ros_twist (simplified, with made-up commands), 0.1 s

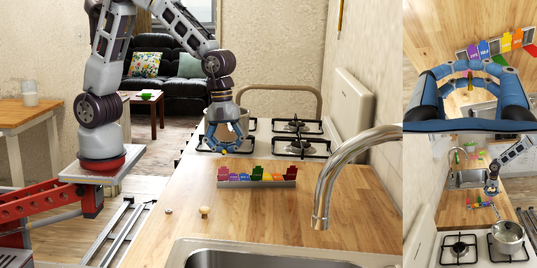R 751 -199 1010, 12 -8 -99, 99 -8 12, 0, tips 18 -8 130, 18 5 130, -18 11 130, -18 -10 130. Base. Camera 855 -1312 1417, -15 94 -30, 99 16 0

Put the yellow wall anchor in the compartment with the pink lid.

twist: {linear: {x: -0.037, y: 0.027, z: -0.115}, angular: {x: 0.14, y: 0.27, z: 0.67}}
gripper: {position: 0.000}
thumb: {thumb_x: 0.000, thumb_y: 0.000, thumb_z: 0.000}
index: {index_x: 0.000, index_y: 0.000, index_z: 0.000}
middle: {middle_x: 0.000, middle_y: 0.000, middle_z: 0.000}
ring: {ring_x: 0.000, ring_y: 0.000, ring_z: 0.000}
cmd_vel: {linear: {x: 0.000, y: 0.000}, angular: {z: 0.00}}
